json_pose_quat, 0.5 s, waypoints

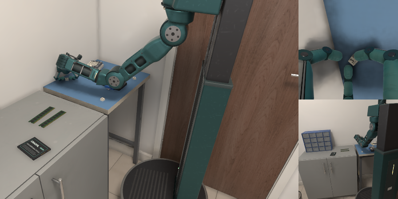R 658 -174 13, 23 -44 -87, -41 76 -50, 28, tips 0 -22 137, 19 11 137, -20 11 137. Base. Camera 43 939 632, 10 -85 -52, -98 -17 9
{"arm": {"position": [0.658, -0.174, 0.013], "rotation": [0.060, -0.235, 0.937, -0.251], "gripper": 0.028, "thumb": [0.000, -0.022, 0.137], "index": [0.019, 0.011, 0.137], "middle": [-0.020, 0.011, 0.137]}, "base": [0.000, 0.000, 0.000]}

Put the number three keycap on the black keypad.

{"arm": {"position": [0.660, -0.176, 0.009], "rotation": [0.061, -0.235, 0.937, -0.251], "gripper": 0.019, "thumb": [0.000, -0.016, 0.137], "index": [0.015, 0.008, 0.137], "middle": [-0.015, 0.008, 0.137]}, "base": [0.000, 0.000, -0.001]}
